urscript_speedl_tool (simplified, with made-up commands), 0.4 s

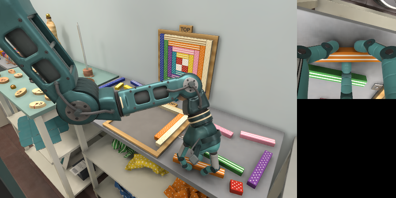R 131 456 367, 0 100 0, -57 0 82, 32, tips 0 -24 152, 21 12 152, -21 12 153. Base. Camera 472, -2 52 86, 100 3 0

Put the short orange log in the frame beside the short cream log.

speedl(in_tool([-0.002, 0.008, -0.049, 0.00, 0.00, 0.00]), a=5)
rq_move(232)
set_thumb([0.000, 0.011, -0.006])
set_index([-0.024, -0.013, -0.010])
set_middle([0.023, -0.014, -0.011])
set_base([0.000, 0.000, 0.000])
